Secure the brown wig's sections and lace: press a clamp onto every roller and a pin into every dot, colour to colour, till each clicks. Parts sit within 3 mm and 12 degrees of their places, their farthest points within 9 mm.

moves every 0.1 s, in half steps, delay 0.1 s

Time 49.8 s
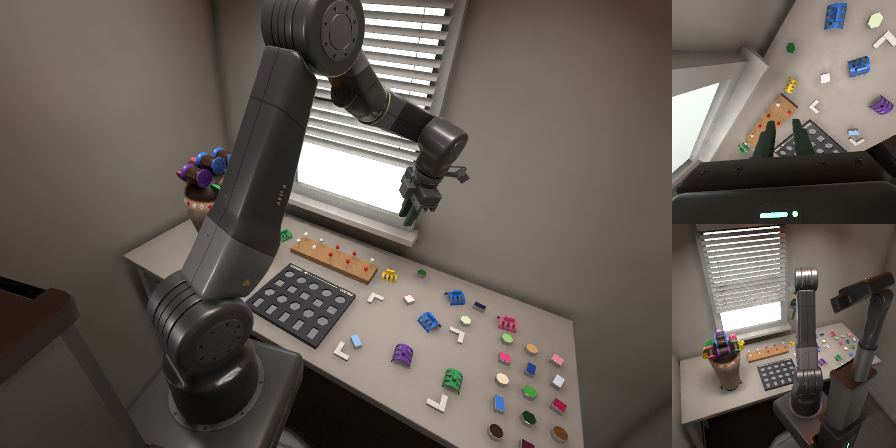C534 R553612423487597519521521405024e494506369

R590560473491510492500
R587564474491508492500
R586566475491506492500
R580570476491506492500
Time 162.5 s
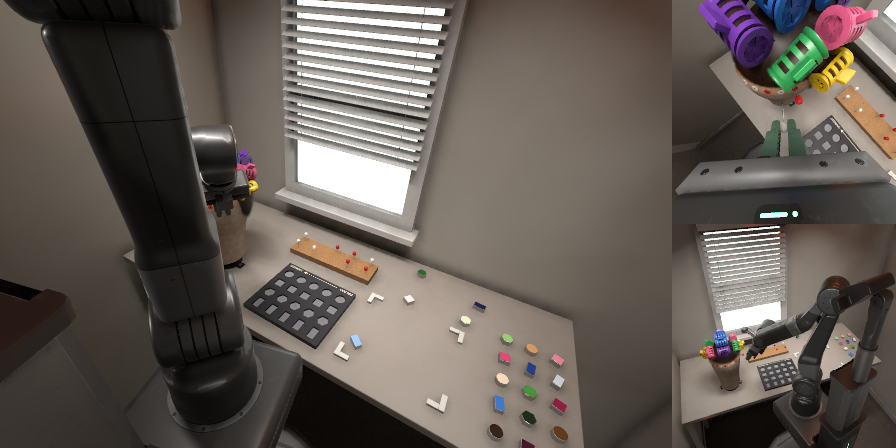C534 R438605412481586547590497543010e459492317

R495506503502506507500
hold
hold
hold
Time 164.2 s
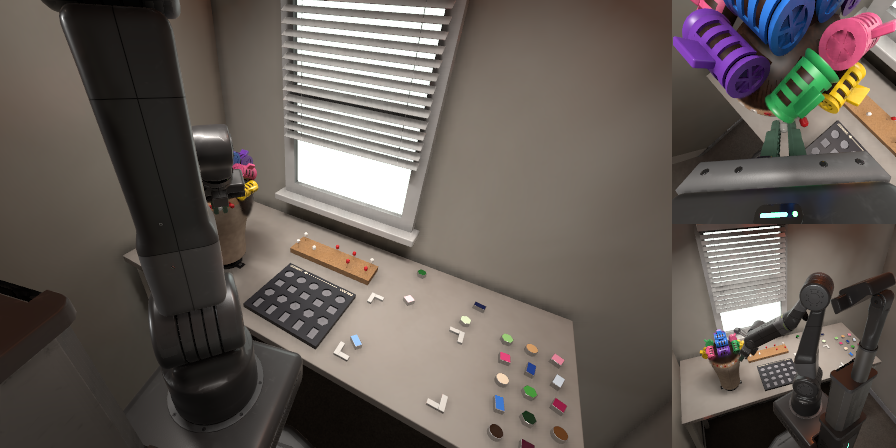C534 R434608420482588544592500539010e454491330

R501500498500500500505
hold
hold
hold
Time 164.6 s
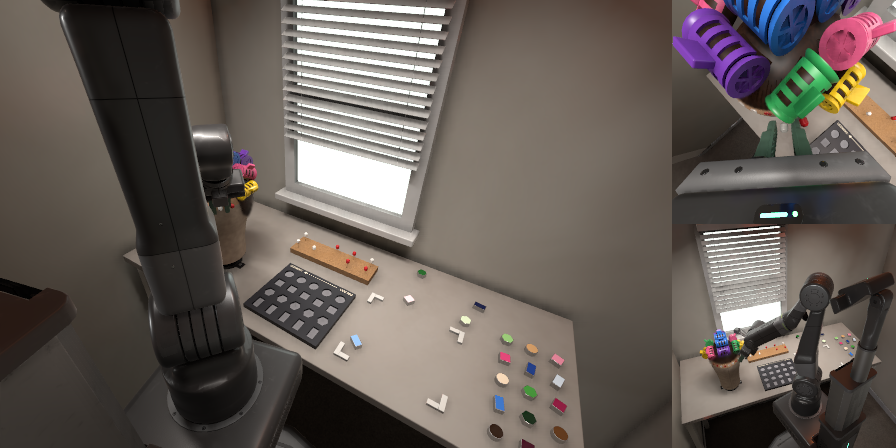C534 R434608420482588544592500539020e454491330

hold
R501498498
R506488487
R516480474500498497513
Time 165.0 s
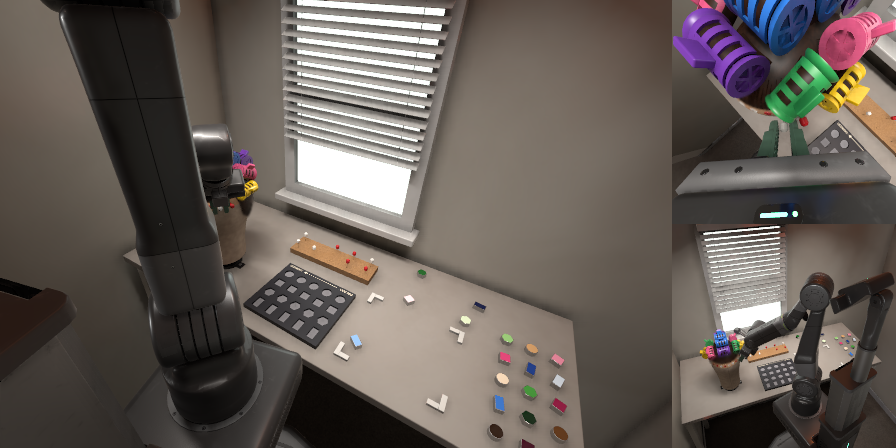C534 R434608420482588544592500539015e454491329

R536486478497496487500
R556498489494492479500
R571512499490488471500
R580520504488486467500
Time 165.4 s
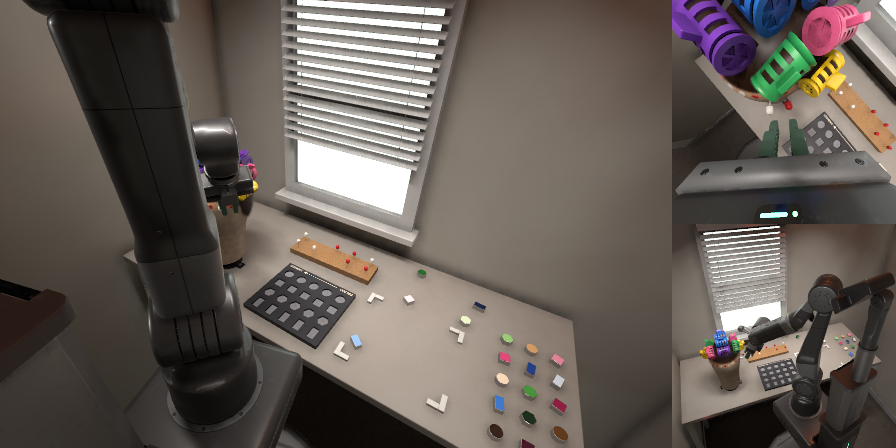C534 R443606416489591540590491543019e457492323

R587528505488484467500
R593532504488484467500
R594538506487482469500
R593540507484480469500
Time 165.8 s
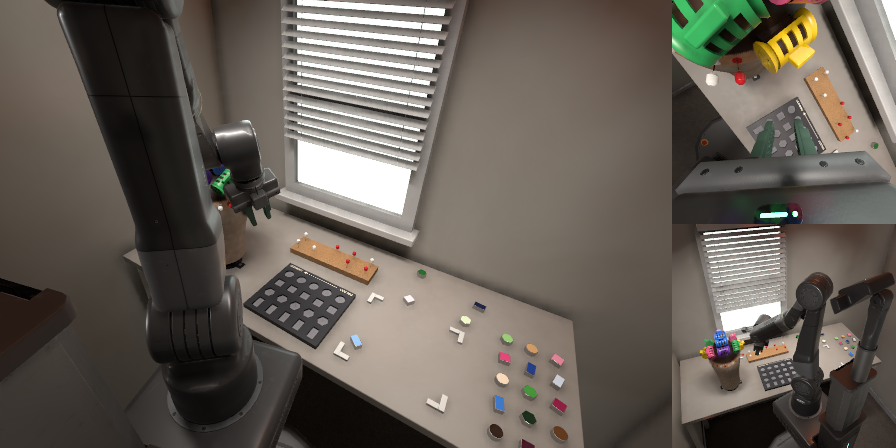C534 R462612416507595532580475555028e454491332

R592542509483480470500
R589544509483480470500
R586544512483480470500
R581544515482480472500
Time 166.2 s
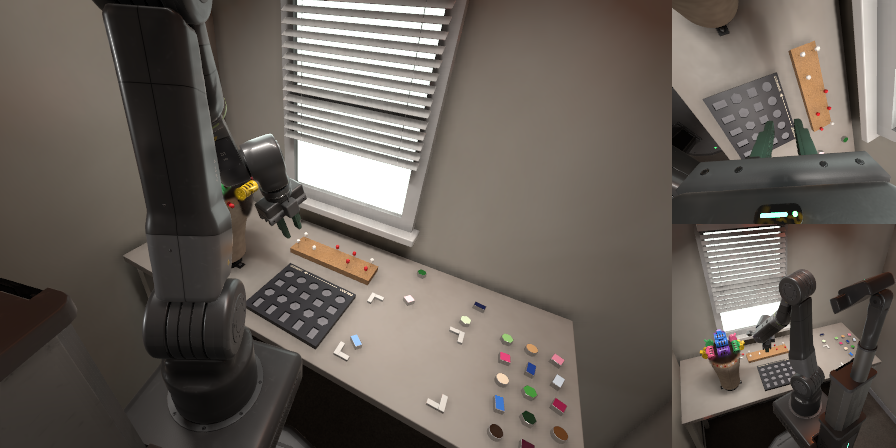C534 R481621418523595522564468570028e453493349

R576542519481480473500
R573542522479480475500
R569542526479480475500
R567540529478480476500
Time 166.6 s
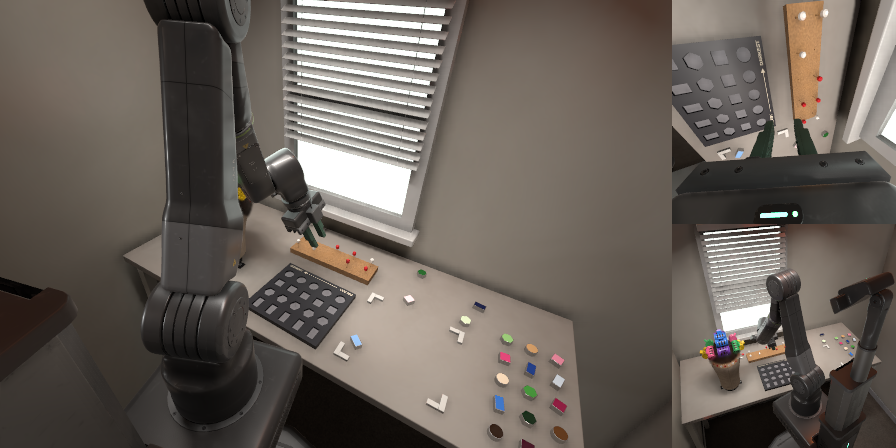C534 R498631422538592512547470583028e458498369

R561538533478480476500
R558536533476480475500
R553534536476482475500
R550534539476482475500
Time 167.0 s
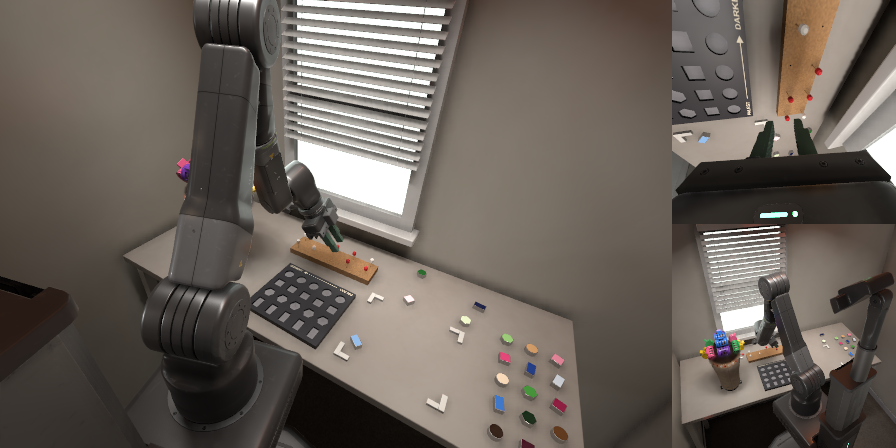C534 R511639429553585503529479593028e464507387

R546532541476484475500
R544530541477484478500
R535528539480486481500
R529524534484488482500
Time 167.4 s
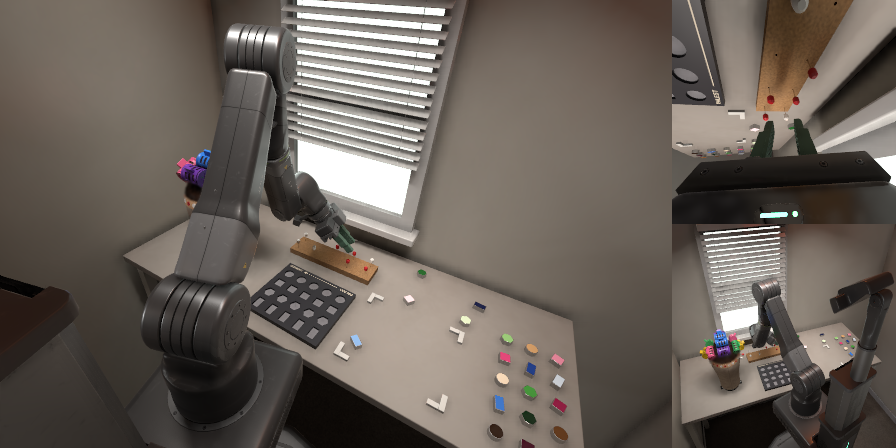C534 R521646439566575495515493599028e469520402

R518518525489492485500
R510514516492494491500
hold
R502500501
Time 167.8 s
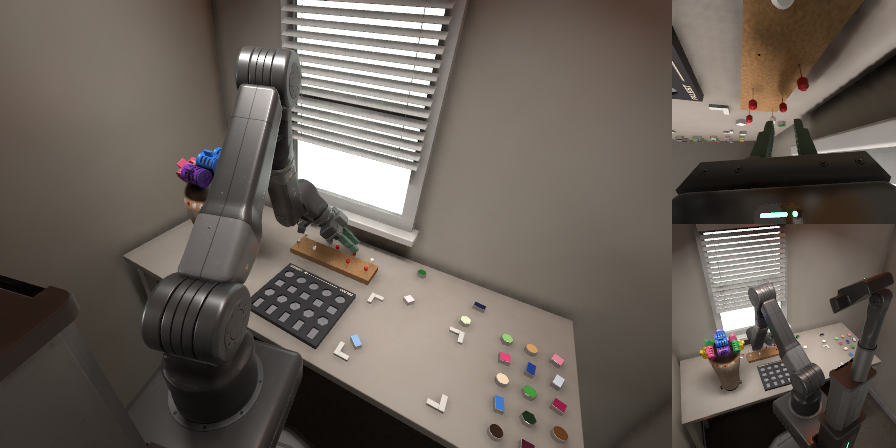C534 R525650444573568493509500600028e470528410

hold
R500500497500500500500
R500502497
R501514498
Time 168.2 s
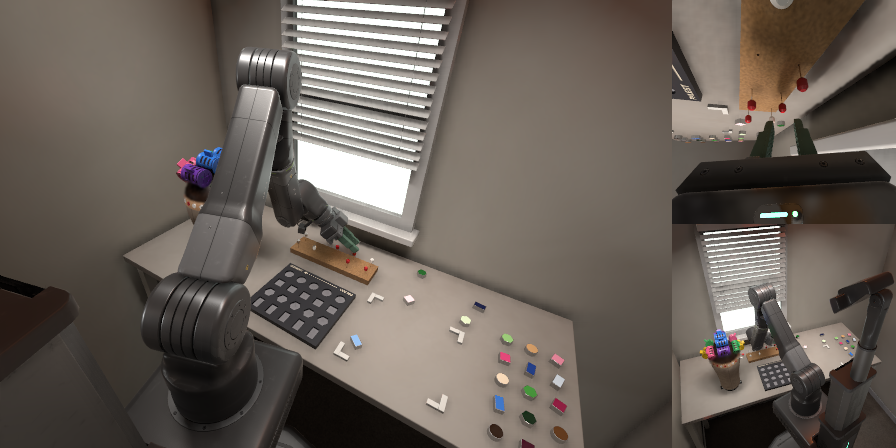C534 R525650444573568493509500600028e470529411

R503528500500502500500
R500534500
R498530499
R498516499
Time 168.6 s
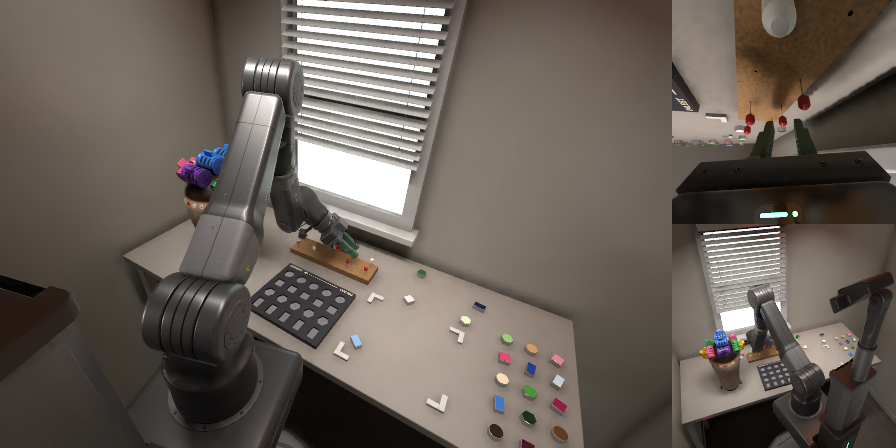C534 R525656444573568493510500600028e471533414

hold
hold
R500498497502500501472
hold
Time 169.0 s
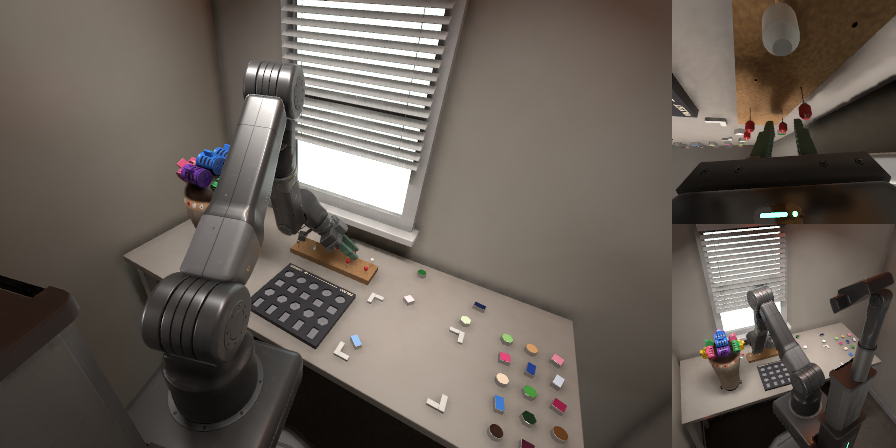C534 R525658444573568493510500600028e472534415

R501498498500500500500
hold
hold
R500500500
R500496500
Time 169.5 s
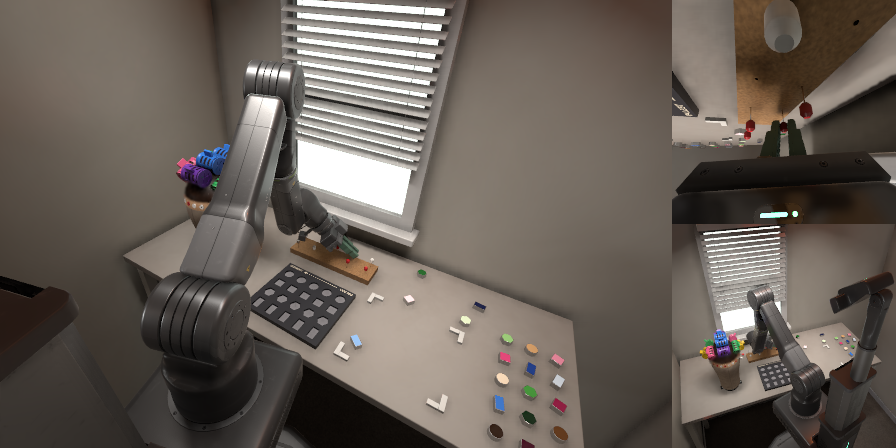C534 R525658444573568493510500600010e472534415

R500480500
R498460499
R494448495507500504500
R485446490515502507500
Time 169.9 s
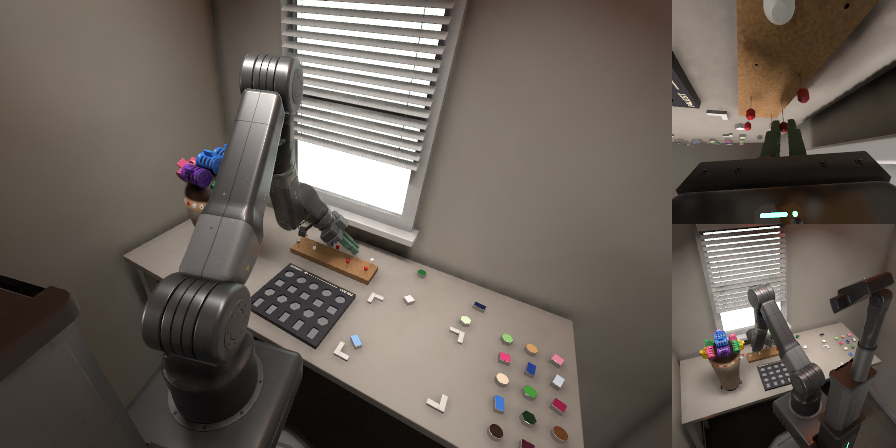C534 R525652444572569493510500600010e471531413

R474448481521504512500
R462450474527506517500
R459456471530508520500
R459460471532510521500
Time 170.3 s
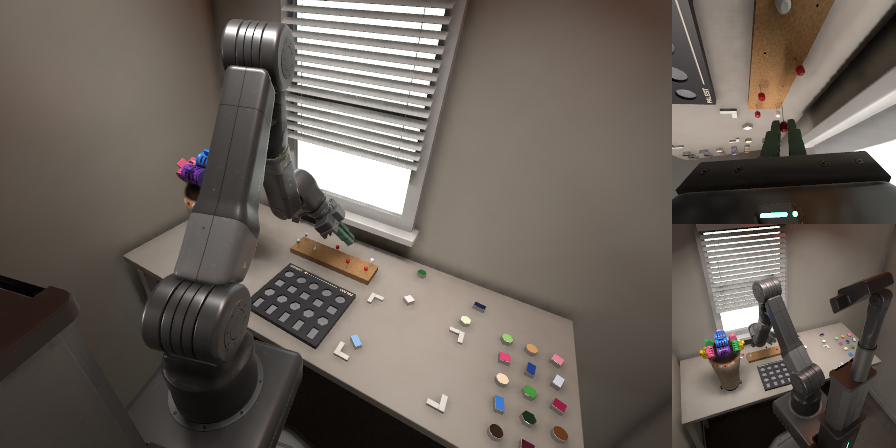C534 R518641440565576504514483598010e468518400

R456462471530512523500
R453460469529512522500
R450460469528512523500
R447458466528512523500
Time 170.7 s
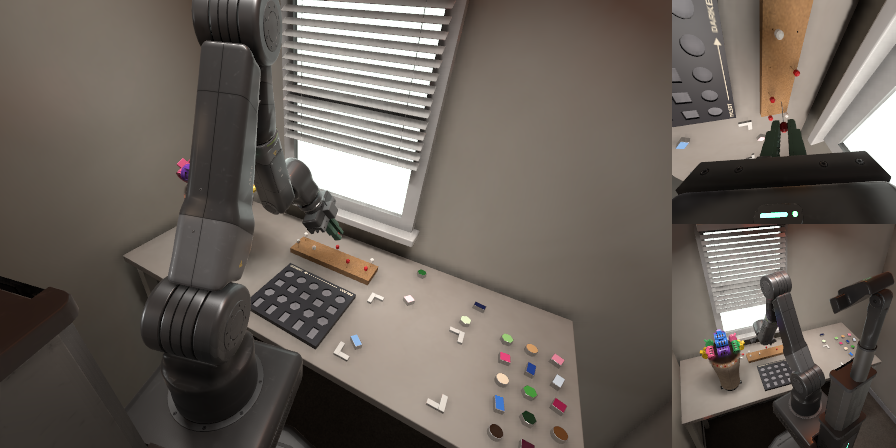C534 R509633434553583517526465590010e465506384

R443456465526512525500
R440456463525514523500
R435456462524516525500
R430454462524516525500
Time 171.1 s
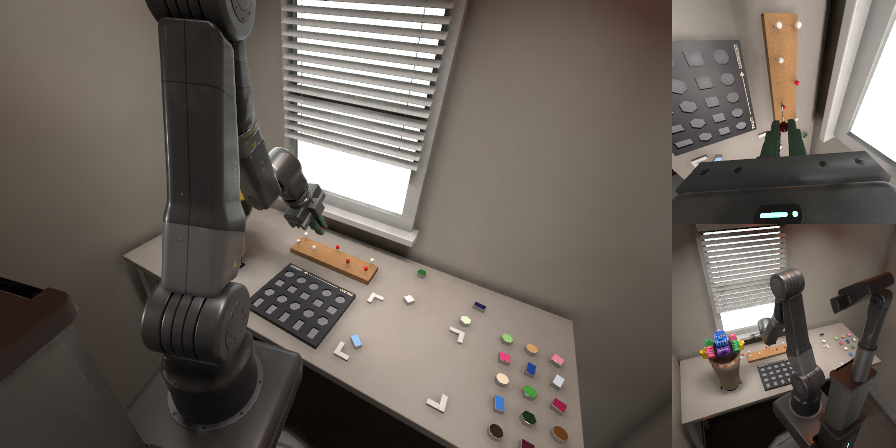C534 R496624426541587529542454578010e460497365

R425454461522518524500
R421456460519520524500
R415458461519522524500
R411458460519524524500
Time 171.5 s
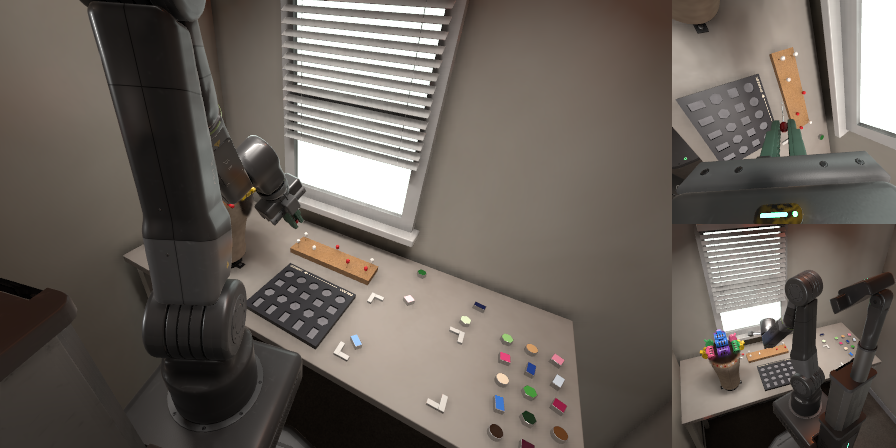C534 R479614418530587539561451563010e454492343

R406462463518524523500
R402468468518524523500
R400474474516524521500
R396480478516524521500
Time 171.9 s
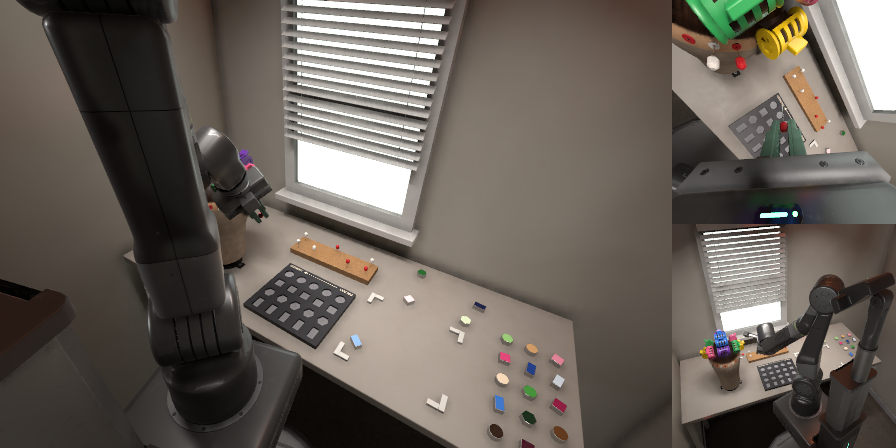C534 R459606411524585546578455543010e457492322

R397488487515524526500
R403498492514520527500
R418506499509516526500
R434512507506512524500
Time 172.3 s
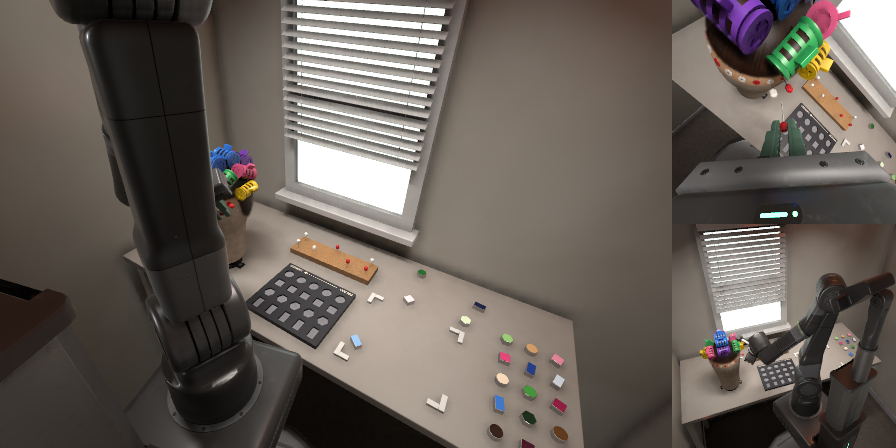C534 R438604407517583552591466524010e462492320

R456514513506508518500
R474514512504504511500
R488508508
R496502505500500503500
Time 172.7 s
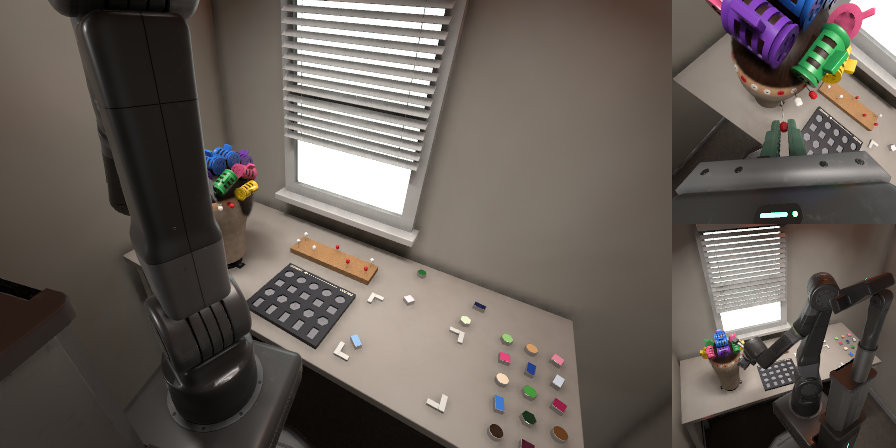C534 R429607410511583554595476518010e458491326

hold
hold
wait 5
R501502508497502497500
R500504516493504496500
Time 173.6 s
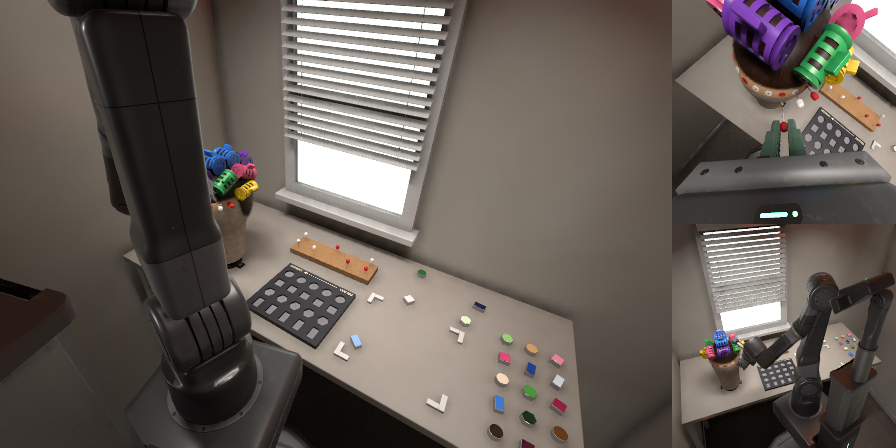C534 R429607410510583555596477518010e457491327

R499506520
R498506522
R498506522
R496504523500500500500
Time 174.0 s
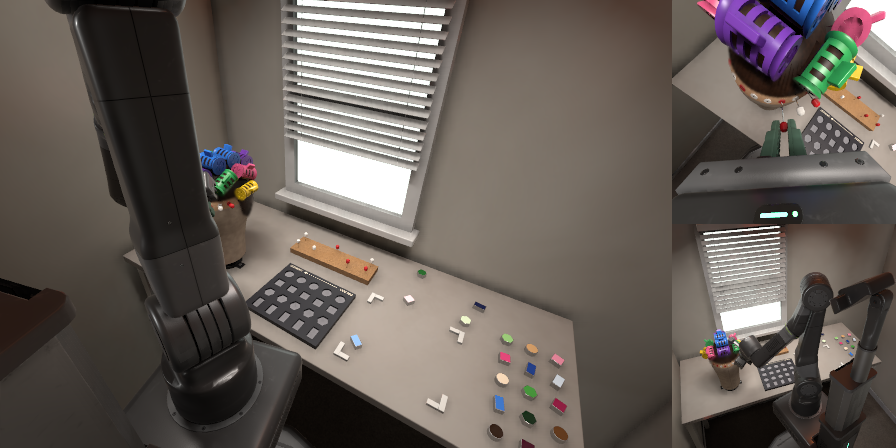C534 R429608414512585552595476517010e453491331

R496502520
R497502519500500500500
R498502514
hold
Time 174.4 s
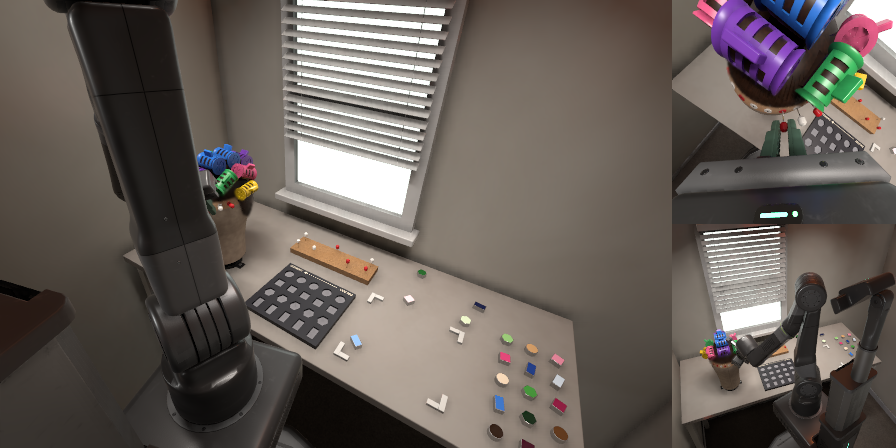C534 R428608417513585551595476517010e450491335

hold
R500500503500500500500
R501500498500500500510
R501500498500500500505
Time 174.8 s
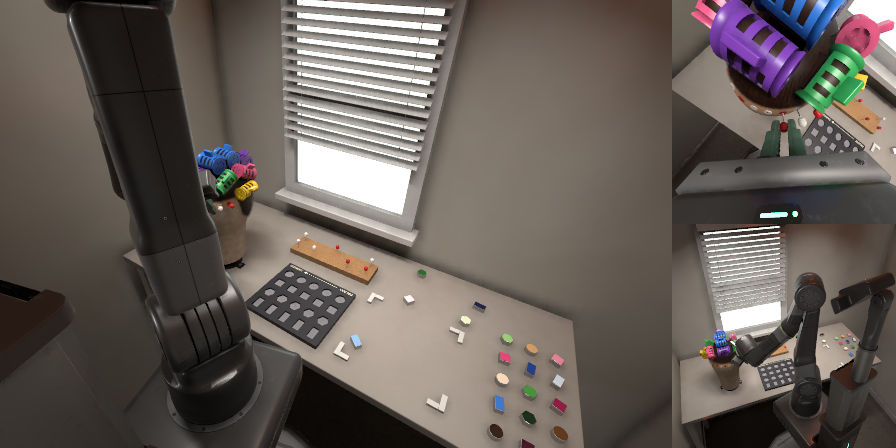C534 R428609418513585550595476517010e450491335

hold
hold
hold
hold
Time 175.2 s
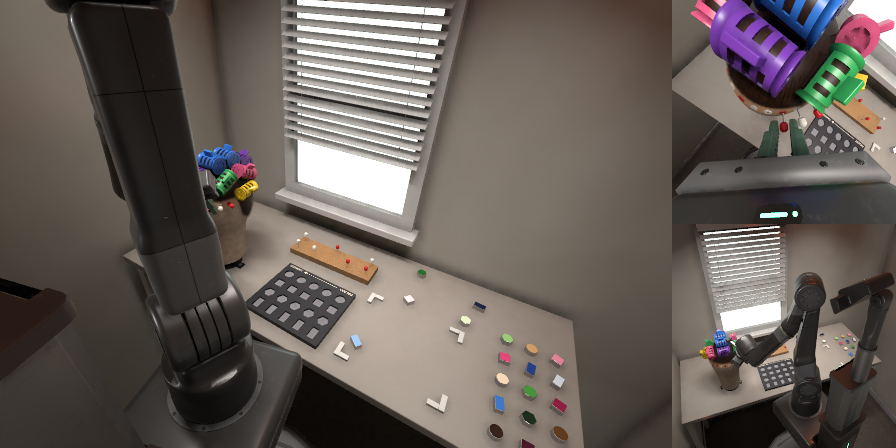C534 R428609417513585550595476517015e451491335

R500498497
R500490484
R503480471500500497513
R517472464498496490500
R530472467494492479500
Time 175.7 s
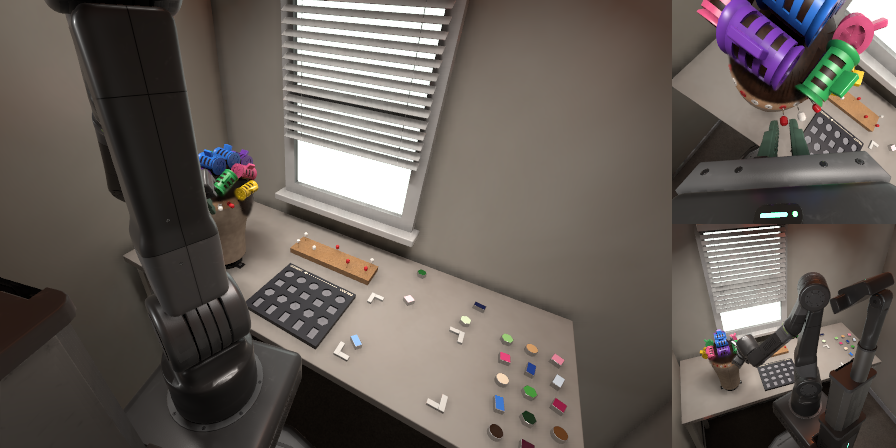C534 R428606414513585550595475517015e454491331

R546482479490488471500
R556492492487488469500
R570502501484488469500
R579508508484488469500
